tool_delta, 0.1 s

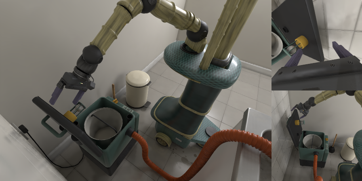R -272 474 400, -53 71 -46, -41 -69 -59, 103. Camera 1335, 3 71 71, 100 -4 0

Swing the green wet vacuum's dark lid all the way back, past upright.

R500494449501500500507
